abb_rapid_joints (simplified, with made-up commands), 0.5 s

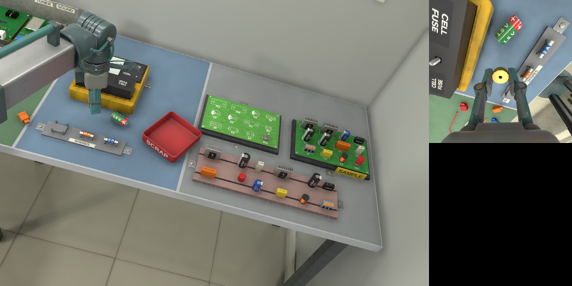R joints 19 85 167 167 0 -85 -136, 799 -255 65, 0 0 -100, -89 -45 0, 27. Torso joints 652. Camera 56 -510 895, 66 -7 -75, 16 -96 23
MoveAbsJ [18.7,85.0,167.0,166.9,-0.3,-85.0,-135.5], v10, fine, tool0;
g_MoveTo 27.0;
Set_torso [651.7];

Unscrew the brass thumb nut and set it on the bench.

MoveAbsJ [18.7,82.0,169.1,169.1,-0.3,-81.9,-135.2], v100, fine, tool0;
g_MoveTo 16.2;
